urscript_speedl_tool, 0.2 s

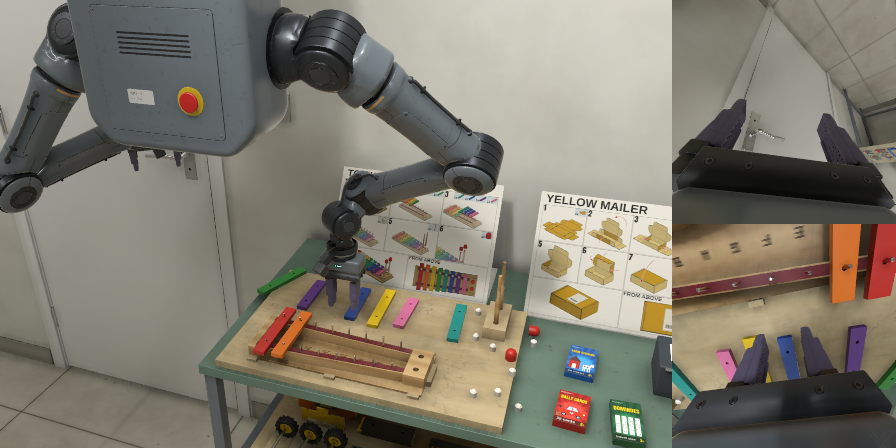R -5 857 1277, 0 100 0, -93 0 36, 44. L -476 631 1595, -12 88 46, -97 0 -23, 94. Base. Camera 944, -1 46 89, 100 3 0

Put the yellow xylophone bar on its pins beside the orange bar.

speedl(in_tool([-0.190, -0.128, 0.028, 0.00, 0.00, 0.00]), a=5) # right
rq_move(136) # right
speedl(in_tool([0.000, 0.000, 0.000, 0.00, 0.00, 0.00]), a=5) # left
rq_move(0) # left
set_base([0.000, 0.000, 0.00])
